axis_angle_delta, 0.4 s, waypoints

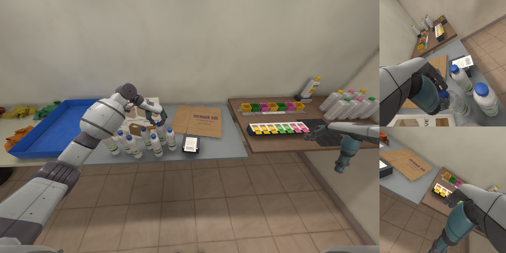R 401 -506 1122, -7 1 -100, 100 0 -7, 119, tips 21 -14 152, 30 130 154, 6 130 155. L 710 203 972, 0 0 -100, -23 97 0, 23, tips 22 -38 153, 34 -80 154, 9 -82 155. Base. Head 0 46. Camera 134 0 1531, 70 0 -72, 0 -100 0

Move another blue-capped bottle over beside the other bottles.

right position: 0.0 0.0 0.1; index: 0.0 0.0 0.0; middle: 0.0 0.0 0.0
left position: 0.1 0.0 1.5; gripper: 4.6; thumb: 0.0 1.2 0.0; index: 0.0 -1.3 0.0; middle: 0.0 -1.0 -0.1
base: 0.0 0.0 0.0
head: 0.2 0.1
